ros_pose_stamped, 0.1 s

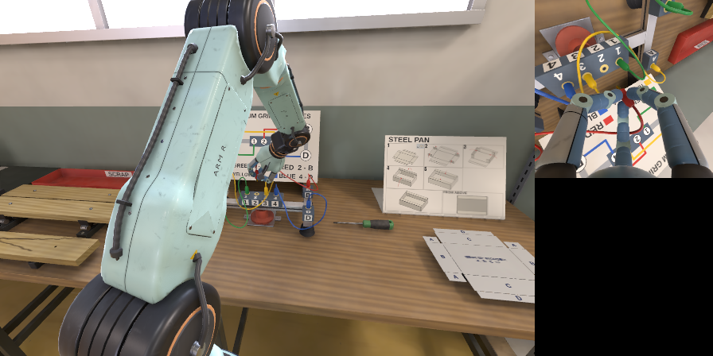R 598 -8 190, 41 50 -76, 50 58 65, 10, tips 0 -11 145, 12 6 146, -13 6 145. Base. Camera -146 -159 578, 87 14 -47, 14 -99 -3
pose: {position: {x: 0.5980, y: -0.0075, z: 0.1897}, orientation: {x: 0.325, y: 0.880, z: 0.326, w: 0.112}}
gripper: {position: 0.0097}
thumb: {thumb_x: 0.0000, thumb_y: -0.0107, thumb_z: 0.1445}
index: {index_x: 0.0124, index_y: 0.0062, index_z: 0.1458}
middle: {middle_x: -0.0128, middle_y: 0.0059, middle_z: 0.1454}
base: {forward: 0.0000, left: 0.0000, turn_left: 0.000}

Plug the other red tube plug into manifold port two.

pose: {position: {x: 0.5976, y: -0.0050, z: 0.1659}, orientation: {x: 0.317, y: 0.873, z: 0.350, w: 0.124}}
gripper: {position: 0.0000}
thumb: {thumb_x: 0.0000, thumb_y: -0.0095, thumb_z: 0.1436}
index: {index_x: 0.0026, index_y: 0.0049, index_z: 0.1418}
middle: {middle_x: -0.0027, middle_y: 0.0048, middle_z: 0.1414}
base: {forward: -0.0001, left: 0.0000, turn_left: 0.000}
